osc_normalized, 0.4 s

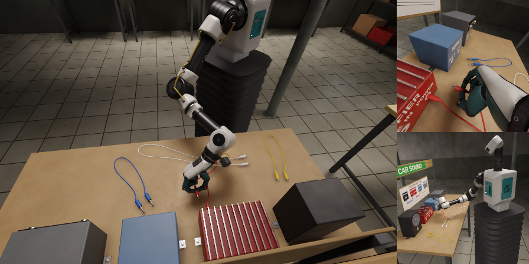R 338 -622 60, 36 -24 -90, -56 -83 0, 1, tips 18 34 106, 20 55 108, 7 45 63, -10 43 56, -22 42 51. Base. Camera 544 -835 716, -47 48 -74, 69 73 3

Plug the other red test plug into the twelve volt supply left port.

[-0.260, -0.554, -0.069, 0.005, 0.012, -0.043, 1.00, 0.008, 0.046, -0.029, 0.011, -0.038, -0.036, 0.000, 0.000, 0.000, 0.000, 0.000, 0.000, 0.000, 0.000, 0.000, 0.000, 0.000, 0.000]
